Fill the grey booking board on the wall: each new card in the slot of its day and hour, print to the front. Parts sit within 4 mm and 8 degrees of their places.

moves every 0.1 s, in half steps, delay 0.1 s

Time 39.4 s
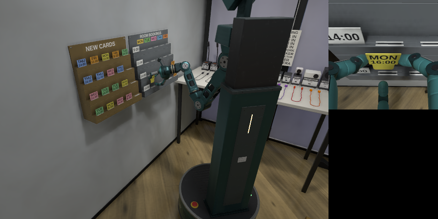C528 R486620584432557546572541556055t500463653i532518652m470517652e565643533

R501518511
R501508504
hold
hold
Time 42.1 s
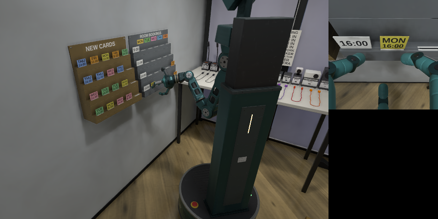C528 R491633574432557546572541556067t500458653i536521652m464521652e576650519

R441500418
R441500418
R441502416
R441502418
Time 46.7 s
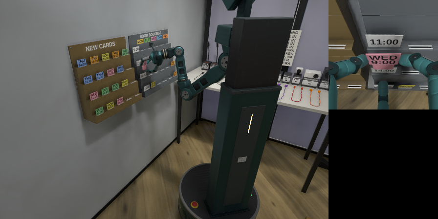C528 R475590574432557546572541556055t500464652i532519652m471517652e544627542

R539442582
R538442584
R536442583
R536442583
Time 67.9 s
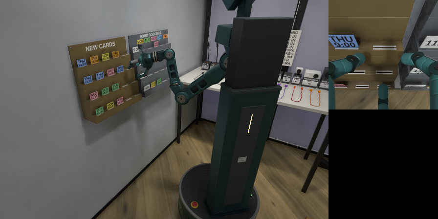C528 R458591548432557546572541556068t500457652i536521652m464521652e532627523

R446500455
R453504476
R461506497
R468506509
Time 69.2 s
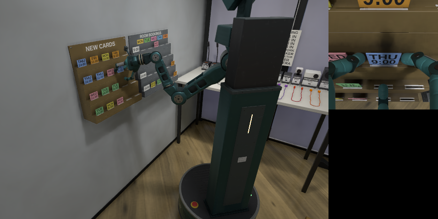C528 R440592540432557546572541556068t500457652i536521652m464521652e526623516

Rt500505500i496498500
Rt500501500i499499500m501499500
Rt500503499i497498499m503498499
hold
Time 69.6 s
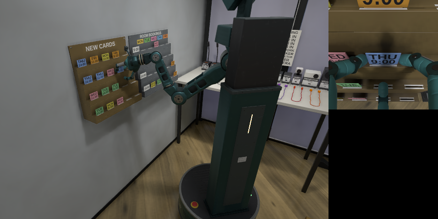C528 R441592540432557546572541556059t500462652i533519652m467519653e526623516

R500496500
R500488500t500502500
R500476500
R500464500
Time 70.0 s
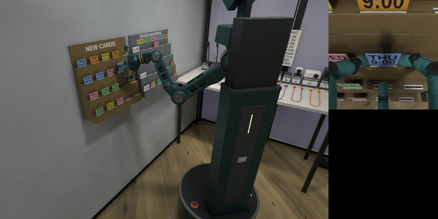C528 R441591540432557546572541556056t500463652i532519652m470518652e526622516

R502456499
R505450497
R512452501
R523462507
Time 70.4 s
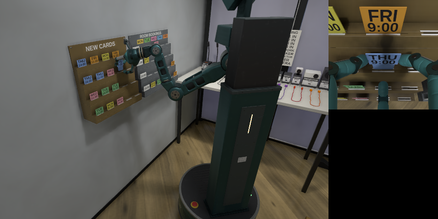C528 R441582539432557546572541556056t500463652i532519652m470518652e521616517

R537474523
R552480544
R562482566
R564482579
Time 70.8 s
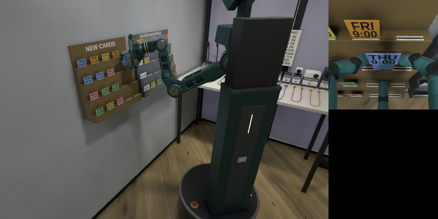C528 R449576546432557546572541556056t500463652i532519652m470518652e521613522

R562482587
R559480590
R557480591
R555480591
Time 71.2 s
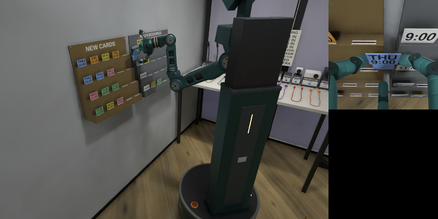C528 R462572564432557546572541556056t500463652i532519652m470518652e526612537

R555482591
R557482591
R557480590
R557480590
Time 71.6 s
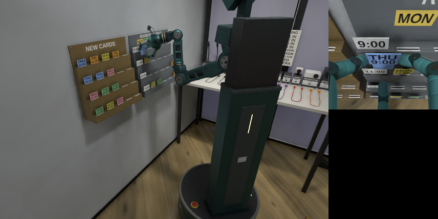C528 R473569582432557546572541556056t500463652i532519652m470518652e535608553

R555480591
R555482591
R557480590
R557482590
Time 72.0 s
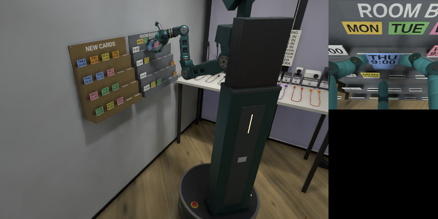C528 R484565601432557546572541556056t500463652i532519652m470518652e546602566

R557480591
R555480591
R552480592
R549482596
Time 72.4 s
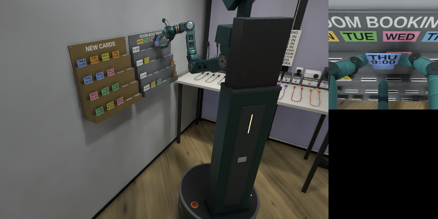C528 R496561620432557545572541556056t500463652i532519652m470518652e558595576

R542484591
R532490582
R520496566
R511504549
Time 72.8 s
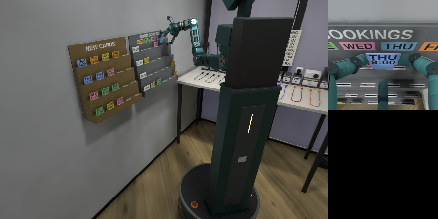C528 R504558638432557545572541556056t500463652i532519652m470518652e566585582

R503508532
R499508516
R500504506
R499502502
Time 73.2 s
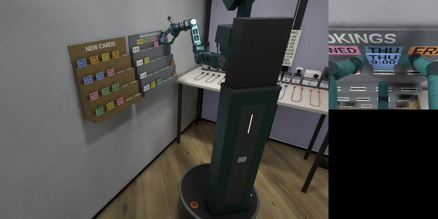C528 R504559644432557546572541556056t500463652i532519652m470518652e568581583

R500502500
hold
hold
R501514498
R501528498
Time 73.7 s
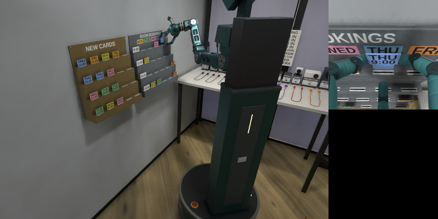C528 R504560644432557546572541556056t500463652i532519652m470518652e568581583

R501532498
R500526500
R500526500
R500528500
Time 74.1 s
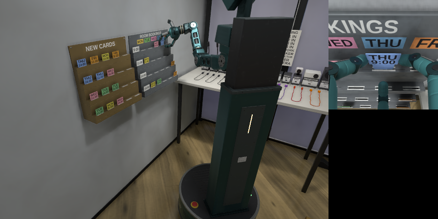C528 R504565644432557546572541556056t500463652i532519652m470518652e568586582

R500526500
R500522500
R500514500
hold
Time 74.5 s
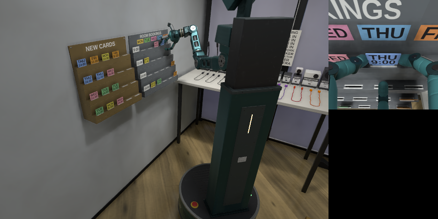C528 R504570644432557546572541556056t500463652i532519652m470518652e569590581

hold
hold
Rt500501500i499500500
R503500497t500501500
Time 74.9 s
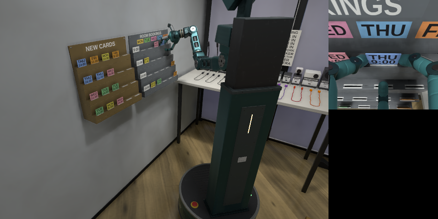C528 R504571644432557546572541556056t500463652i532519652m470518652e569591581

R510498493t500499500i501501500m499501500
R518496487t500498500i502501500m498501500
R524492476t500497500i502501500m497502500
R523492465t500495500i503502500m495503500
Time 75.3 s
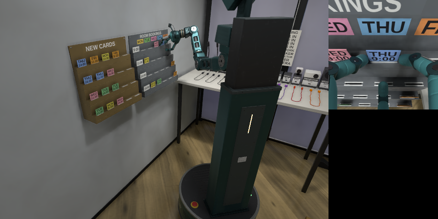C528 R506571643432557546572541556058t500462652i533519652m469518652e570592581

R505496447
R480500432i502501500
R456500421m498501500
R444500415
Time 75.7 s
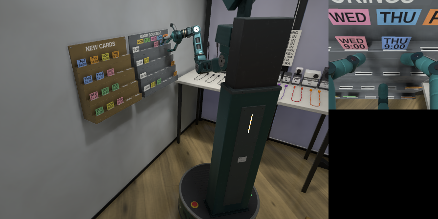C528 R508570633432557546572541556066t500458652i536521652m464521652e569598579

R438500411
R438500411
R440500414
R438500413
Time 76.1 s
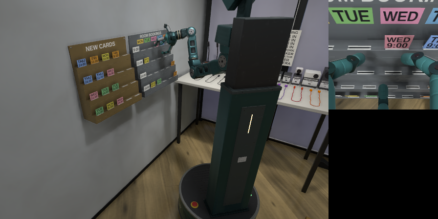C528 R496570615432557546572541556067t500458652i536521652m464521652e559604573

R438500413
R438500413
R440500414
R440500412
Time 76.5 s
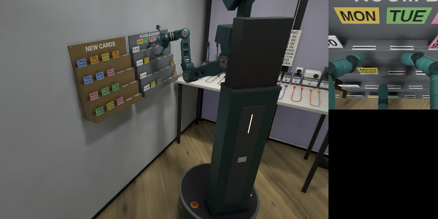C528 R483570597432557546572541556067t500458652i536521652m464521652e547607564

R440500412
R438500411
R438500413
R438498413
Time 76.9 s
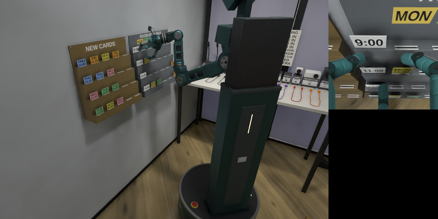C528 R471570578432557546572541556067t500458652i536521652m464521652e534608552

R440498414
R440498412
R440500412
R440500414
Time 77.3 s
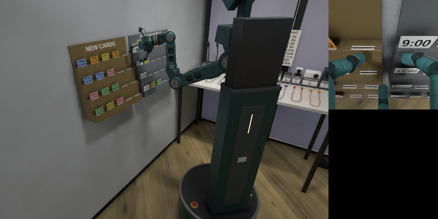C528 R459570560432557546572541556067t500458652i536521652m464521652e524608537

R440498420
R442496433
R447498453
R453502476
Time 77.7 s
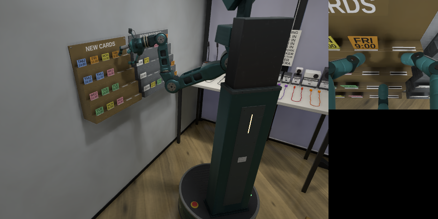C528 R446569544432557546572541556067t500458652i536521652m464521652e517607522

R461506497
R468506509
R477506514
R484504512
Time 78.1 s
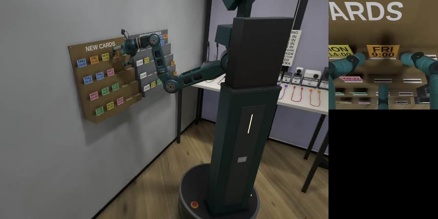C528 R438570541432557546572541556067t500458652i536521652m464521652e515605519

R491502508
R495498503
hold
hold
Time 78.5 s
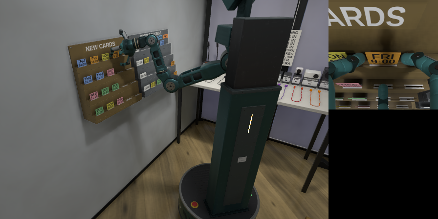C528 R435571543432557546572541556067t500458652i536521652m464521652e515605520

hold
Rt500505500i496498500m504498500
R502500501
Rt500505500
Rt500504500i496498500m504498500
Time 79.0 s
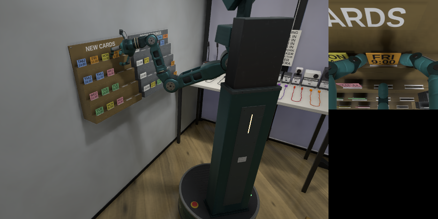C528 R435571543432557546572541556060t500462652i533519652m466519652e515605520

Rt500502500i498499500m502499500
Ri498499500
R500496500t500503499i497498499m502499500
R500490500
R500478500
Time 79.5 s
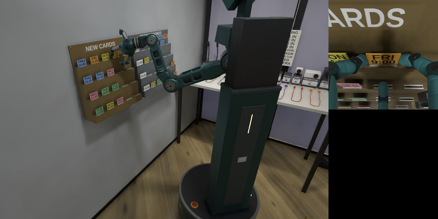C528 R435570543432557546572541556056t500464652i532519652m469518652e515604520

R500464500
R502454499
R505448497
R513454500
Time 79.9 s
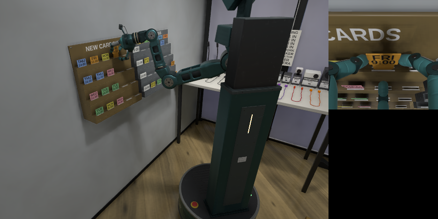C528 R436563543432557546572541556055t500464652i532519652m470517652e513599520

R524468505
R541482522
R556490545
R568498568
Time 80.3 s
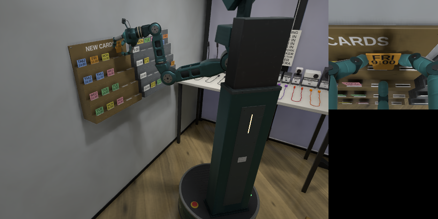C528 R442557546432557546572541556055t500464652i532519652m470517652e511594523

R572500583
R571502592
R569500593
R567500592
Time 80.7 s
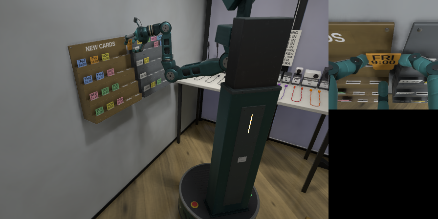C528 R456557563432557546572541556055t500464652i532519652m470517652e518596538

R564500594
R566500596
R566500596
R566500594
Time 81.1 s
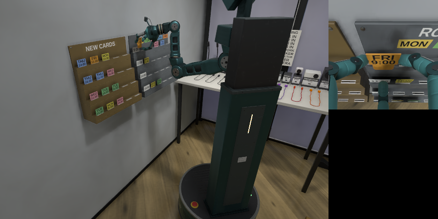C528 R469557582432557546572541556055t500464652i532519652m470517652e529596555

R564500594
R566500594
R566500594
R566500594
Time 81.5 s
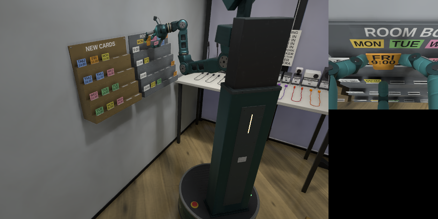C528 R482557602432557546572541556055t500464652i532519652m470517652e543595568

R566500594
R564500594
R564500594
R564500594
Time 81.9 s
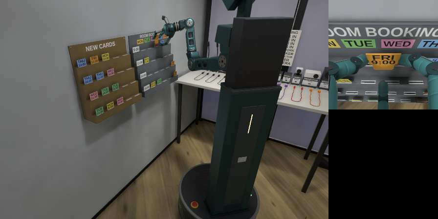C528 R496557621432557546572541556055t500464652i532519652m470517652e557591577

R566500594
R562500595
R557498596
R547500591
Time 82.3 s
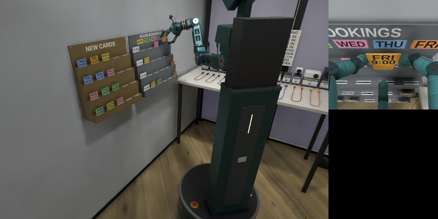C528 R509557641432557545572541556055t500464652i532519652m470517652e569583583

R534504583
R522508567
R513510550
R504510530
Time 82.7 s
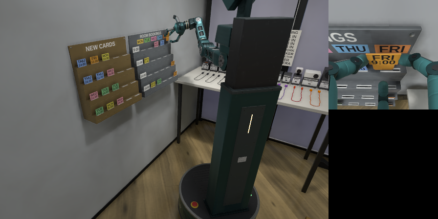C528 R515558657432557545572541556055t500464652i532519652m470517652e576570586

R502508515
R500506506
R499504502
hold
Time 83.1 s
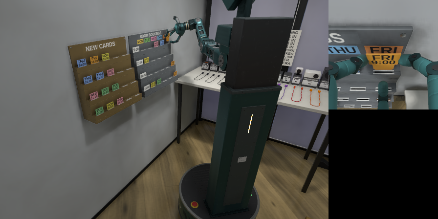C528 R515559660432557546572541556055t500464652i532519652m470517652e577565586

R500502500
hold
R500500500
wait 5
R500512500
R500522500
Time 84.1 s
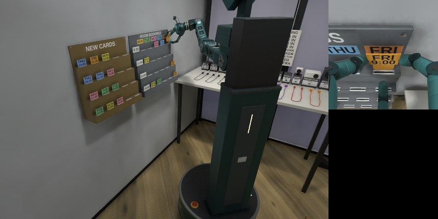C528 R515560660432557546572541556055t500464652i532519652m470517652e577565586

R500530500
R500526500
R500526500
R500528500
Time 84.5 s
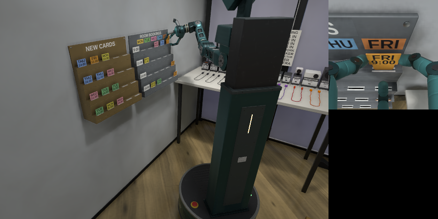C528 R515565660432557546572541556055t500464652i532519652m470517652e577570586

R500528500
R500524500t500502500i496499500
R500512500
hold
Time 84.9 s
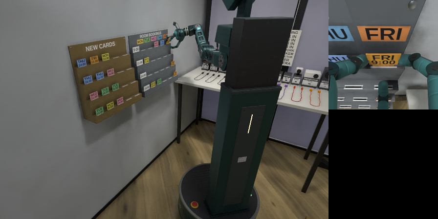C528 R515570660432557546572541556055t500464652i532519652m470517652e577575586

hold
R501500498t500502500i497499499
R503498497t500501500i499500500
R510496493t500499500i501500500
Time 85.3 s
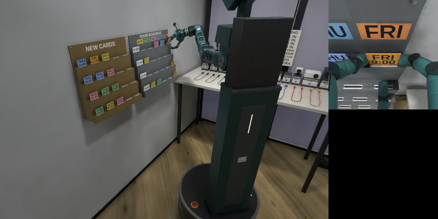C528 R515570660432557546572541556055t500463653i532518653m470517652e577575586

R518494487t500498500i501501500m499501500
R524494476t500498500i502501500m498501500
R521494464t500495500i505503500m494504500
R503496447i504502500
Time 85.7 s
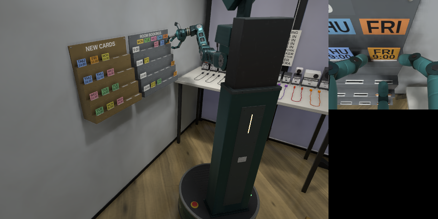C528 R519570658432557546572541556058t500462653i533519653m470518652e578579586

R480500432
R457502419m497502501
R442502412
R435500408
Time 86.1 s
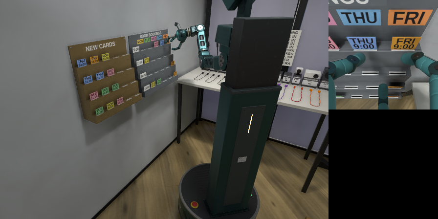C528 R516569644432557546572541556067t500458653i537521653m464521652e576591583

R436500406
R436500406
R435500408
R435500408
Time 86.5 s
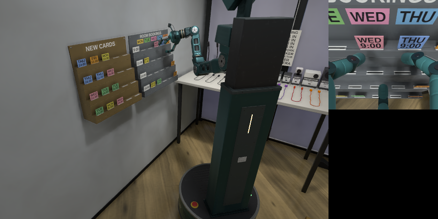C528 R503569625432557546572541556068t500458653i537521653m463522653e565601577

R437500409
R437500409
R437498409
R435500408
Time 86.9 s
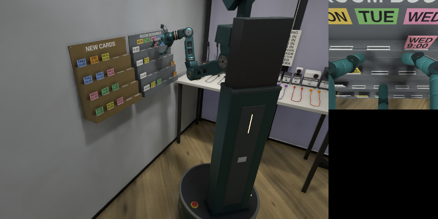C528 R490569606432557546572541556068t500458653i537521653m463522653e553605569

R435500408
R435500408
R437500409
R437500409
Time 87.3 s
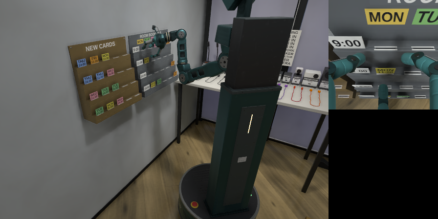C528 R477569587432557546572541556069t500458653i537521653m463522653e540608558

R437500409
R437500409
R437500409
R435500408
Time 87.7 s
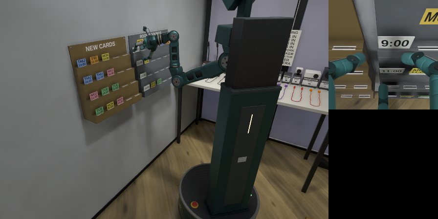C528 R464570568432557546572541556069t500458653i537521653m463522653e528608544

R435500408
R437500409
R437500409
R437500409
